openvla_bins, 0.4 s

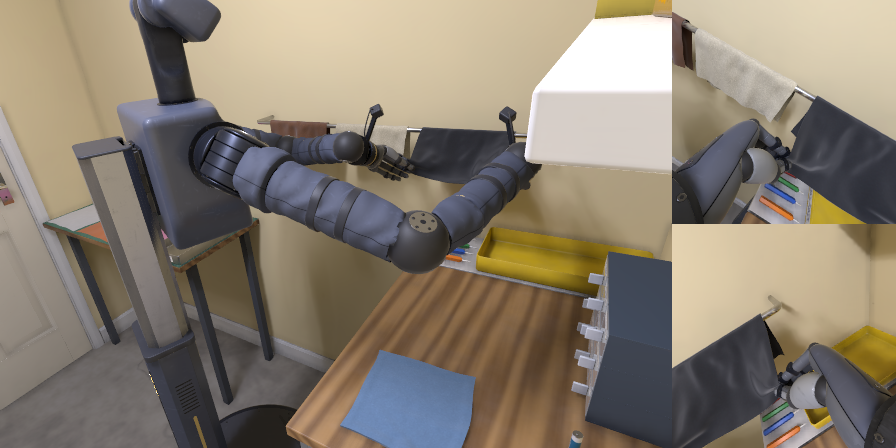R 377 -121 971, -33 13 93, 93 -13 35, 0, tips 15 42 125, 22 50 126, 5 48 126, -12 47 122, -28 49 109. L 198 -154 1072, 89 38 24, 10 35 -93, 0, tips 13 -46 124, 22 -53 126, 3 -51 125, -12 -47 122, -28 -49 109. Base. Camera 768, -8 -89 -44

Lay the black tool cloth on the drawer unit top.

127 128 127 127 128 129 0 128 128 128 128 128 128 128 128 128 128 128 128 128 128 128 127 128 126 125 127 129 0 128 128 128 128 128 128 128 128 128 128 128 128 128 128 128 128 128 128
